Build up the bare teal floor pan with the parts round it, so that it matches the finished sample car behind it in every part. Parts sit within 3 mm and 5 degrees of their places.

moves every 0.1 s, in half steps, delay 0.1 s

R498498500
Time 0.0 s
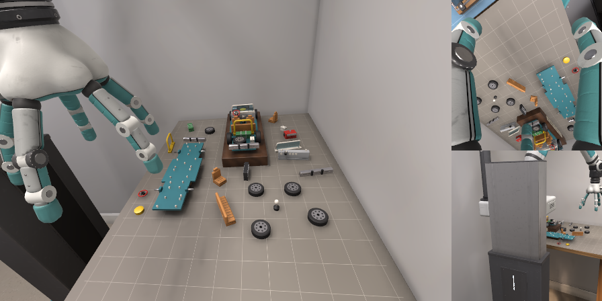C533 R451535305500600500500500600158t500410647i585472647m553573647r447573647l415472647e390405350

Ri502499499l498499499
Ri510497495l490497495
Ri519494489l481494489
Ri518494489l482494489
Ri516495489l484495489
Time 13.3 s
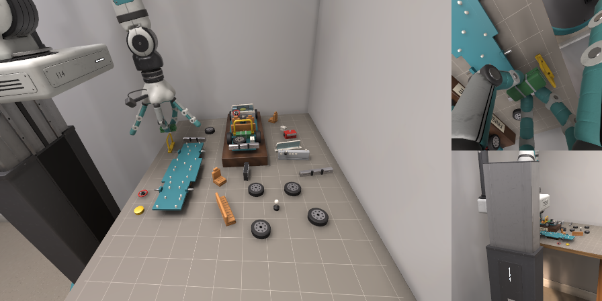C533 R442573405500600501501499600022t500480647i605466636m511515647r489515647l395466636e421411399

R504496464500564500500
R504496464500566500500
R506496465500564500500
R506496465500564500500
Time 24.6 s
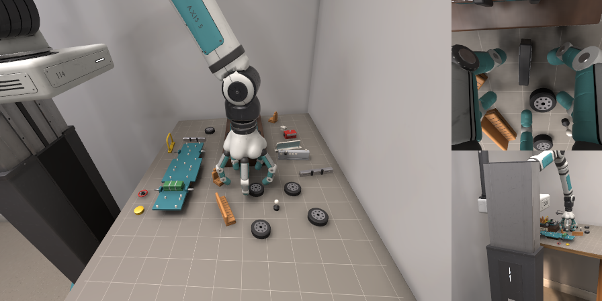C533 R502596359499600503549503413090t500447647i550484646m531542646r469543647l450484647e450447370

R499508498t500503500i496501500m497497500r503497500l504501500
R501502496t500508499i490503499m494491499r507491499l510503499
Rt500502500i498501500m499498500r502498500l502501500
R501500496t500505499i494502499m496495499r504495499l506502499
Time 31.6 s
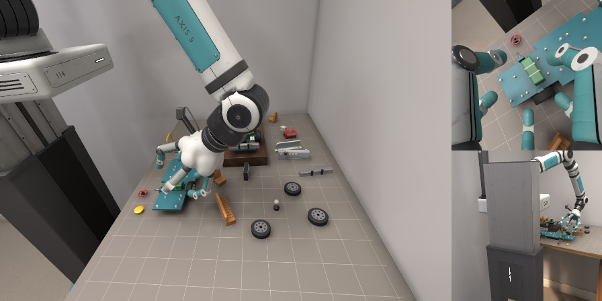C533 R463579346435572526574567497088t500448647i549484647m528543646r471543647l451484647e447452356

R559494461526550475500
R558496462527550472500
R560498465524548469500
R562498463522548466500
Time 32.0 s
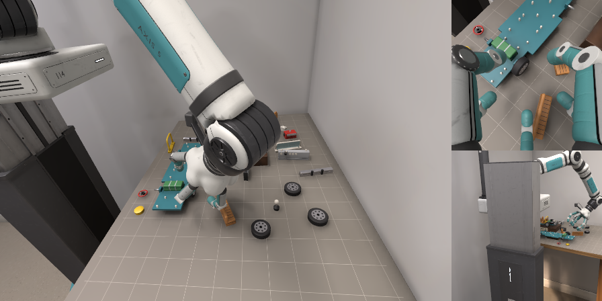C533 R477578339465573559581555481089t500447647i550484647m531543646r469543647l450483647e442457342

R564500464519550465500
R565504462517550465500
R567506462517548465500
R567510462514548466500
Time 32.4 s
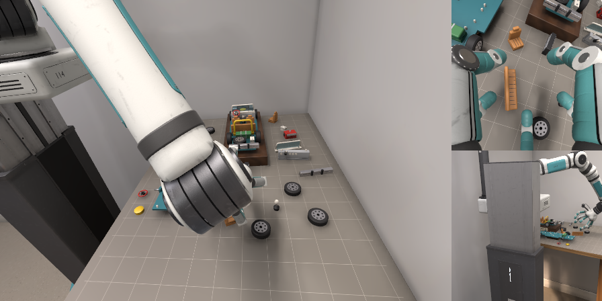C533 R492578331506567574582539458090t500447647i550484647m531543646r469543647l450483647e436462332

R564512466511542470500
R554518472508534475500
R537524482506520483500
R521526491502510490500
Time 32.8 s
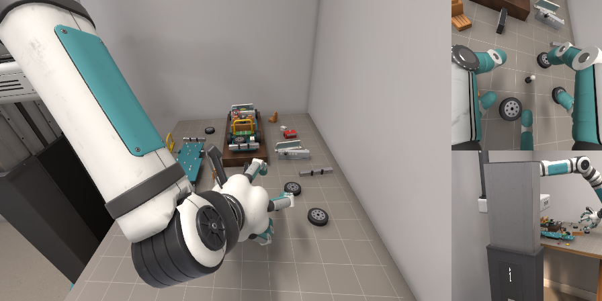C533 R506581324539556573574528439090t500447647i550484647m531543646r469543647l450483647e433469327

R509516498
R502504500
hold
hold
hold
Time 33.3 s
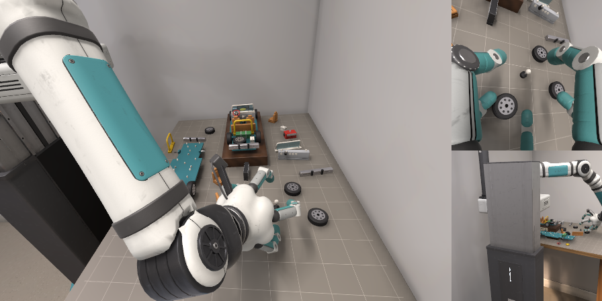C533 R508584323542555572574526438090t500447647i550484647m531543646r469543647l450483647e433475326

hold
hold
R499498504
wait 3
R498504501
R497510503
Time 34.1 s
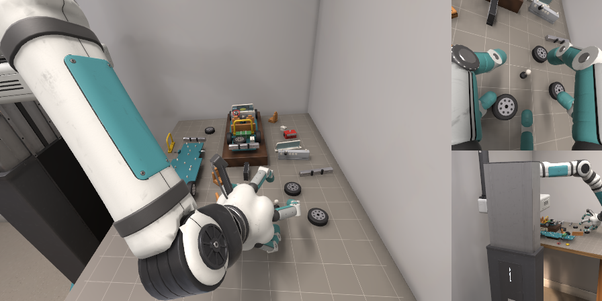C533 R509584323542555572574526438090t500447647i550484647m531543646r469543647l450483647e433475326

R497514503
R500514502
R500514502
R498514501t500502500i498501500m499499500r501498500l502501500
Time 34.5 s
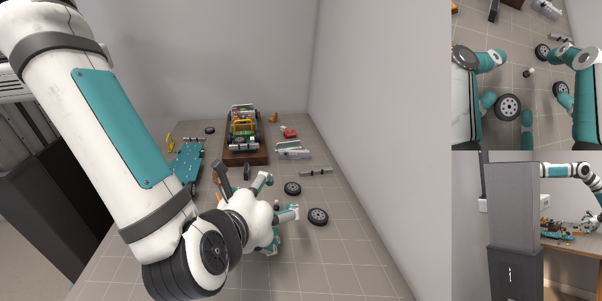C533 R508587323542555572574526438090t500447647i550484647m531543646r469543647l450483647e434477326

R498510501t500503500i496501500m498497500r502497500l504501500
R498504500t500507499i490503499m494492499r506492499l510503499
R496502499t500502500i498501500m499498500r501498500l502501500
Rt500504499i495502499m497495499r503495499l505502499
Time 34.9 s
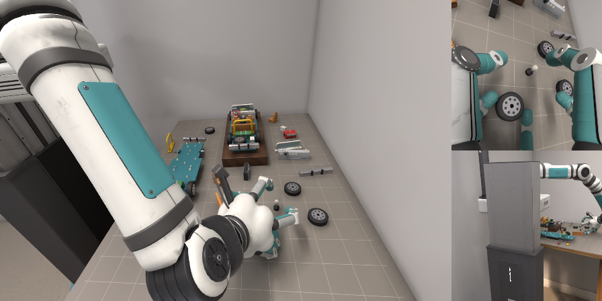C533 R508590323542555572574526438083t500451647i547485646m529540646r471540646l453485647e434480326

Rt500509498i489504497m493490497r507489497l512504497
Rt500515497i481506495m489484495r511483495l519507495
Rt500518495i476507492m486480492r514478491l525509491
Rt500496502i507498503m504505503r495501502l495502502
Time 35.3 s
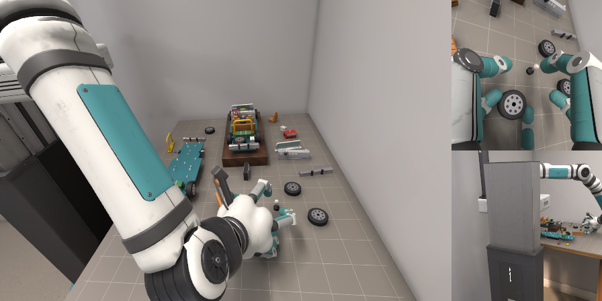C533 R508590323542555572574526438062t500460645i535489644m522530644r479534645l463484645e434480326

R498496501r491505503l489504503
R498492501r486505504l485505504
R498480501r491503502l491504502
R493468502498500500500r493500501l495503501
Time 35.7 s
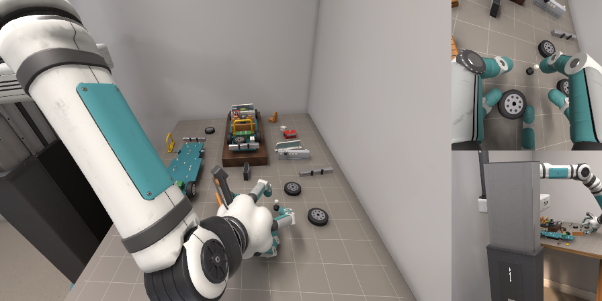C533 R508590323542555572574526438070t500458646i540487646m524533646r475538647l458485647e433480326

R473460510492496498500t500499500r496499500l498503500
R448460520482492496500m500501500r499497499l501502499
R423464529467480490500l502502499
R407470537456468485500r502496499l504502499
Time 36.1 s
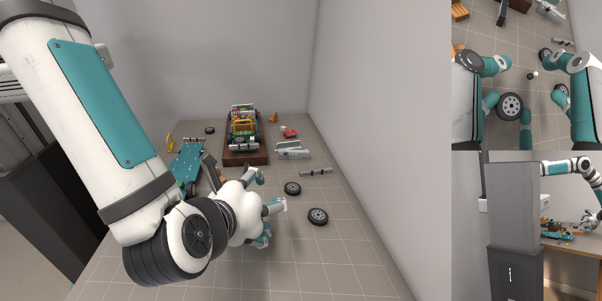C533 R503583325541559570576521438075t500456647i542487647m526535647r469539648l452487648e432466326

R404478539454460485500r502496499l504502499
R409484536454454485500r503496499l505502499
R414490535456450485500r503495499l505502499
R416492533460448486500l505503499
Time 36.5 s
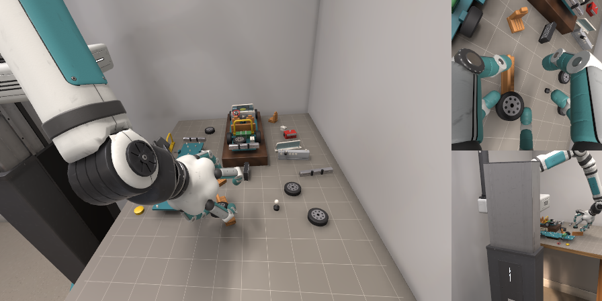C533 R483579332532575557591493459074t500456647i542487647m526535647r472538647l455486647e426443332

R418496532464446487500r502495499
R419498530465444490500
R421500530467444490500r501495500l504504499
R423500531469442491500r501495500
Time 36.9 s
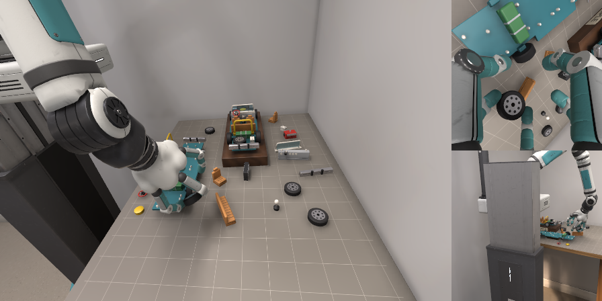C533 R464578338520587545597477501073t500456647i542487647m526535647r474537646l457485647e422431339

R425502531471440493500
R425506529473440494500r500494499
R426508527474440496500
R428510528476440496500
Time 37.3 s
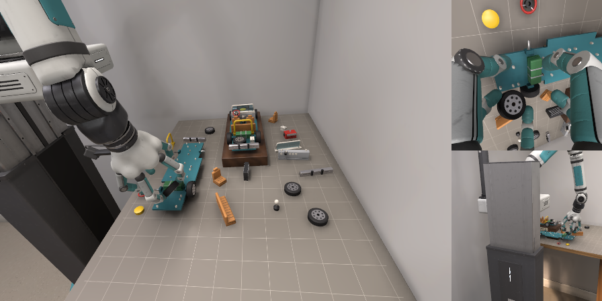C533 R448579344510594531585475547072t500456647i542487647m526535647r475537647l458485646e419423345

R431514529480442499500r499494499l503505499
R434520527483444502500
R443528523485452505500r498494499
R457532518488464505500l502506500
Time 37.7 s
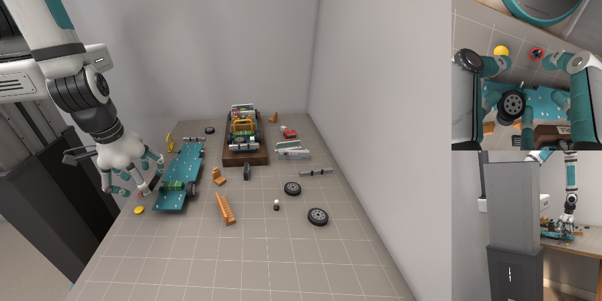C533 R433583350500598519555484582072t500456647i542487647m526536647r475536647l458485646e419421349

R477534511495480505500
R490532506497492503500r498494499
R498520501l503506499
hold
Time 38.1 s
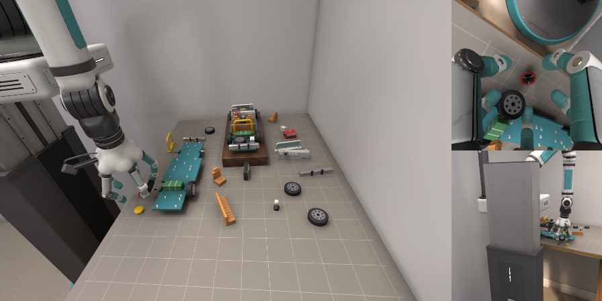C533 R427590352494599513540491591072t500456647i542487647m526536647r475536647l458485647e425426348

Rl504507499
Rl504507498
hold
hold
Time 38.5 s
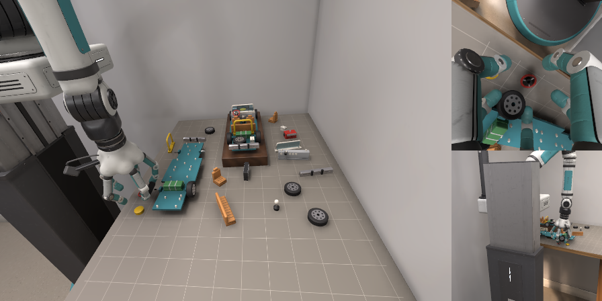C533 R427591352494599512540491591072t500456647i542487647m526536647r474536647l458486647e426427348

Rr499493499
R500500498
Rr499492499
Rl502507499
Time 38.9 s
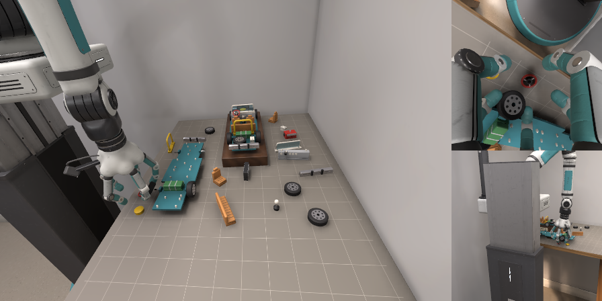C533 R427591352494599512540491591072t500456647i542487647m526536647r474537647l459486646e426427348

hold
Rr499492498
R498496500l503508499
R500494500r499491498
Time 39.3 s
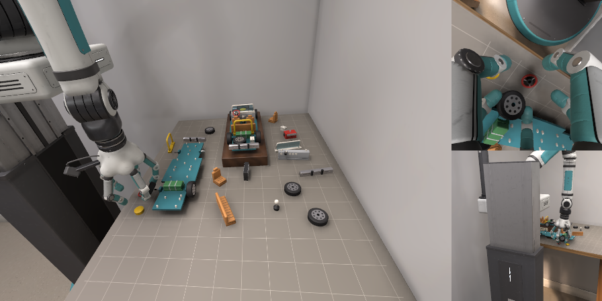C533 R427591352494599512540491591072t500456647i542487647m526536647r474536647l458486646e426427347

R504494501l503508499
R506496501
R506500499
R500504500
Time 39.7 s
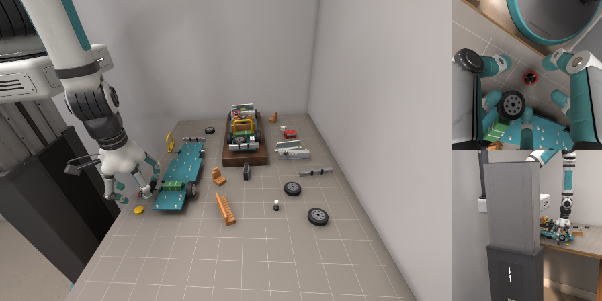C533 R428590352494599512540491591072t500456647i542487647m526536647r474536646l458486647e426427348

R498506500
R498508500
R498508500r498491499
R500506502l504508498
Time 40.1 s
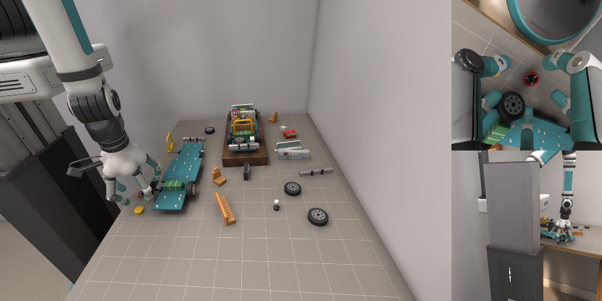C533 R428592352494599512540491591072t500456647i542487647m526536647r475536646l457486647e427428348

R500504500
R500502500
R502500500r498490499
R506500499l504508499
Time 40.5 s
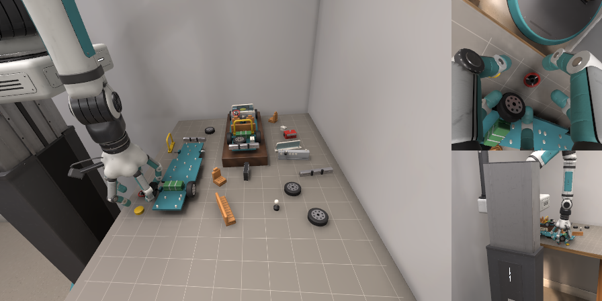C533 R429592352494599512540491591072t500456647i542487647m526536647r475536646l458487646e428429347

R511498498
R513498499l505508499
R511498498r496490499l504508499
hold
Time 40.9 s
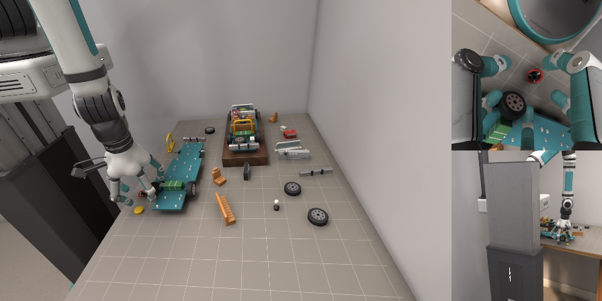C533 R431592352494599512540491591071t500456647i542487647m526536647r476536647l459486647e428429348

R502498499
Rr495490498
Rl502509498
Rr495490498
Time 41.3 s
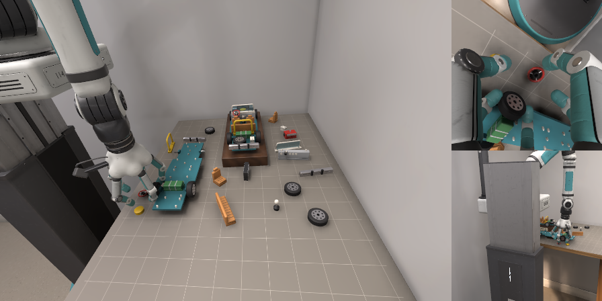C533 R431592352494599512540491591072t500456647i542487647m526536647r475536647l459486647e428429349

R500498498r495490498
R504498499
R504498499t500497500i503499500m502503500r493492498l499507499
Rt500493500i507497500m504506500r491496498l494506499
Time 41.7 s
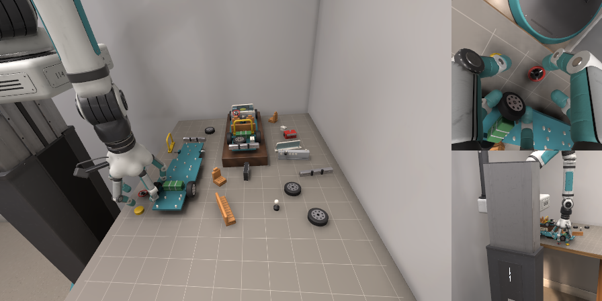C533 R432592352494599512540491591072t500456647i542487647m526536647r474536647l458486646e429429349

Rt500493500m504506500r490497498l493506499
Rm503504500r490498499l492505499
Rr492498499l492505500
Ri501500500r494498500l492504500
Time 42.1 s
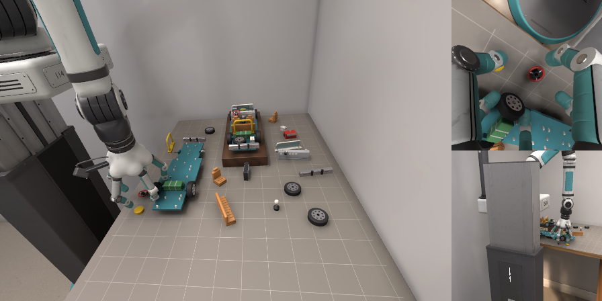C533 R432592352494599512540491591085t500449646i548484647m530541647r469538646l455486646e429429349

R502496499r494499500l491504500
R500494498r495499500l491503501
R500486498r496499500l491503501
R500476498r497499500l492502501
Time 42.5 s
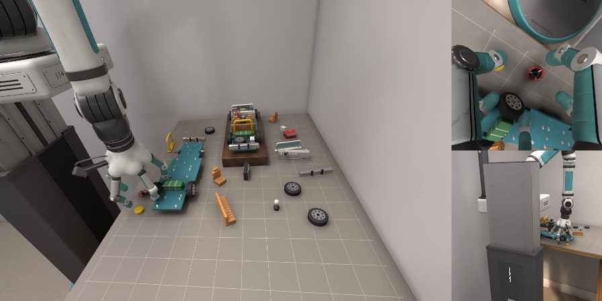C533 R431591352494599512540491591087t500449647i549484647m530541647r466540646l452487646e428428349

R506458501502498499500l493501500
R514442510503496497500r502501500l498499500
R534434520504484493500r505502501l504496500
R561436537504466491500r506503501l506496500
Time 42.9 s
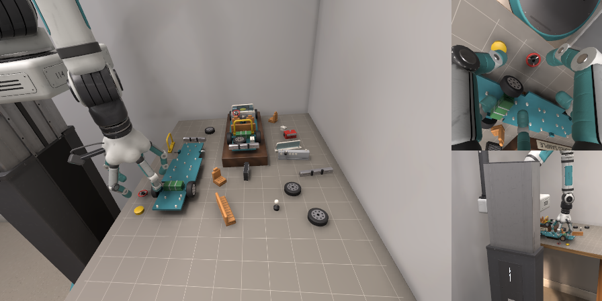C533 R434582353496599513537489592088t500449647i549484647m530541647r465539646l445488647e423421353

R583444549506454491500t500503500i497501500m498497500r505500500l504497500
R594456553506448491500t500507500i493502500m496494500r505496500l505500500
R596468554504446491500t500510500i490503500m494492500r506493500l507502500
R598476554502446492500t500511500i489504500m493491500r507491500l510503500
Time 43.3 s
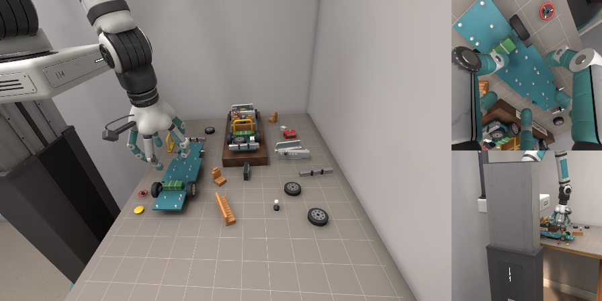C533 R453571363497599515502485599079t500453647i545485647m528538647r471539647l451485647e421414366

R600482557502446492500t500510500i490503500m494491500r507491500l511503500
R602486557502446492500t500505500i495502500m497496500r503496500l511503500
R600490557502448492500t500504500i496501500m498497500r503496500l505501500
R600492557499450494500l505502500
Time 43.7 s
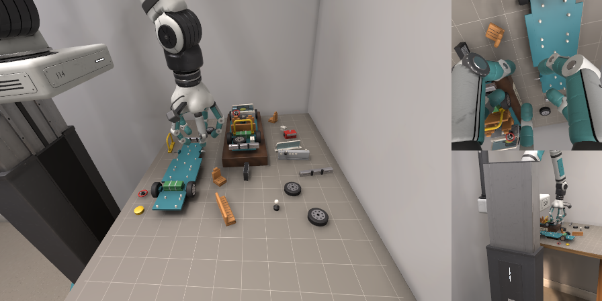C533 R475567376496599514462485591058t500463647i535489647m522530647r478531647l463488647e427416376

R600496557499454494500t500503499i495502499m497496499r503496499l503501499
R600500557498456493500t500501500i499500500m499499500r501499500l502501500
R600502555498456493500t500499500
R600504557498456493500
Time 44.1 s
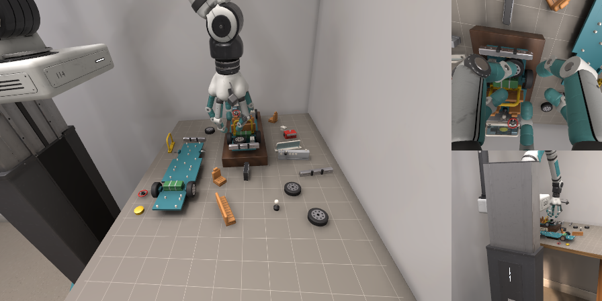C533 R497567388495599511432489572052t500466646i532490646m520528646r480528646l466489646e436423384

R600510557498458493500t500499500i501500500
R600514557496460493500
R598518554496462493500
R596524554496464493500
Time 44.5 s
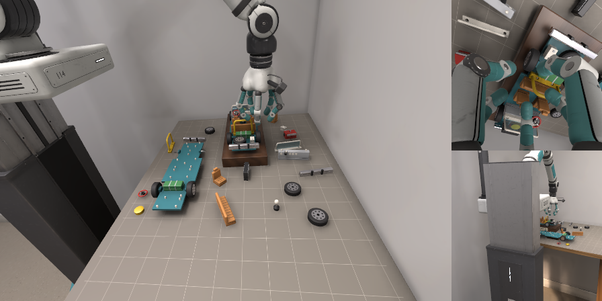C533 R520570401496600506412494548054t500465646i533489647m520528647r480528647l466489647e446436392

R592532553496468493500
R587542549496472493500
R575550540495478495500
R555554529497484495500
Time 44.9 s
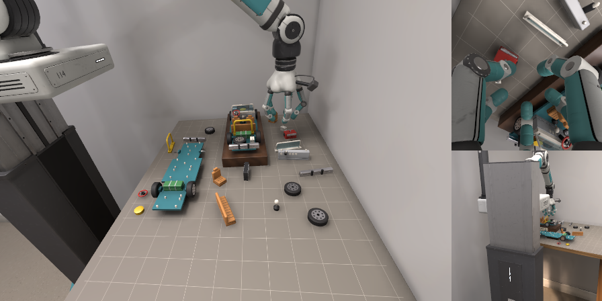C533 R540578412498600502403498526054t500465646i533489647m520528647r480528647l466489647e455456399

R533552516499492496500
R515544508
R504530501500500498500
R500512498
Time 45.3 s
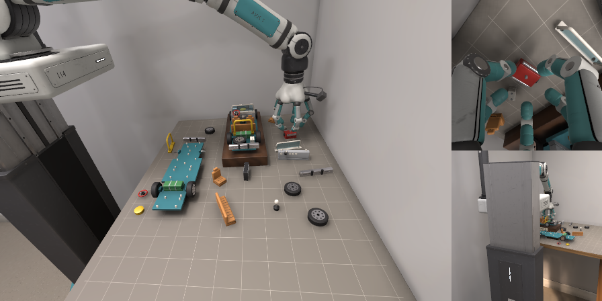C533 R546589416500600500402500521054t500465646i533489647m520528647r480528647l466489647e458475402

hold
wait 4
R497498497
hold
R497496497
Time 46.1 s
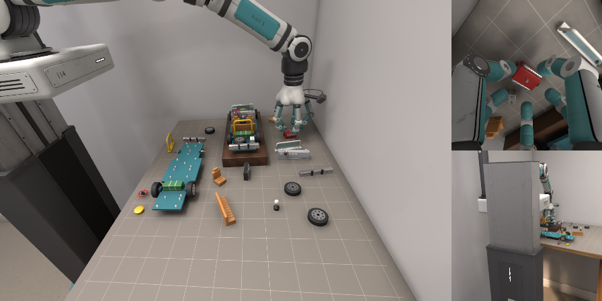C533 R547590416500600500402500521054t500465646i533489647m520528647r480528647l466489647e459477402

hold
hold
R498506500500498500500
R498516501500494500500
